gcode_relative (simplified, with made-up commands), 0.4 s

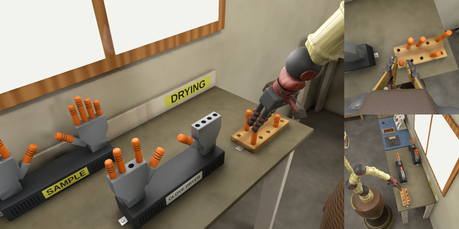R 468 -2 126, 39 -11 -91, -28 -96 0, 25. Base. Camera 162 642 651, 62 -53 -57, -69 -72 -8

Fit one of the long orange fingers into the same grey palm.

G91 G1 X0.0 Y0.0 Z0.0 A0.0 B0.0 C0.0 S10.1
